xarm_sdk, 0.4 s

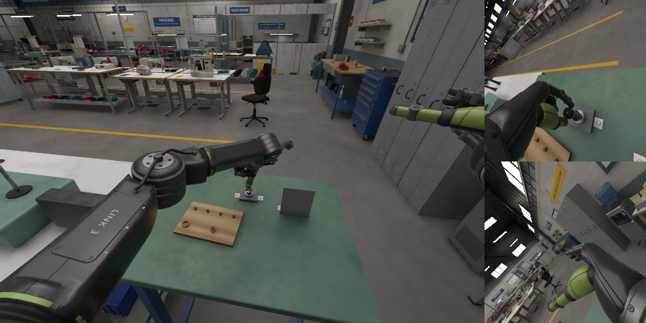R 478 -187 448, 84 55 2, 54 -83 11, 96, tips 15 -12 123, 21 106 124, 4 106 125, -13 107 122, -28 104 102. L 671 137 80, -2 1 -100, -68 -73 0, 3, tips 0 -33 125, 29 -58 126, 7 -45 69, -10 -41 62, -21 -40 56. Base. Camera 110 20 538, 81 21 -54, 25 -97 0
right.set_servo_cartesian([478.2, -187.4, 447.8, 79.3, -83.5, 133.7])
right.set_gripper_position(850)
right.move_thumb(14.9, -12.0, 123.1)
right.move_index(21.1, 105.6, 124.2)
right.move_middle(3.9, 106.3, 125.3)
right.move_ring(-12.5, 106.7, 121.6)
right.move_little(-28.1, 104.4, 102.2)
left.set_servo_cartesian([670.9, 136.8, 80.0, 179.9, 1.2, -43.0])
left.set_gripper_position(30)
left.move_thumb(0.2, -33.3, 124.8)
left.move_index(29.2, -58.4, 126.1)
left.move_middle(7.0, -45.1, 69.1)
left.move_ring(-9.9, -40.6, 61.9)
left.move_little(-21.3, -39.6, 55.8)
base.move(0.0, 0.0, 0.0)

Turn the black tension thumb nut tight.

right.set_servo_cartesian([478.3, -187.4, 447.8, 79.8, -83.5, 133.2])
left.set_servo_cartesian([671.0, 136.8, 79.7, 179.9, 1.2, -43.1])
left.set_gripper_position(143)
left.move_thumb(13.9, -24.6, 124.9)
left.move_index(16.1, -67.3, 126.1)
left.move_middle(6.9, -45.2, 68.4)
left.move_ring(-10.0, -40.5, 62.0)
left.move_little(-20.9, -39.6, 55.8)
base.move(0.1, 0.0, 0.0)
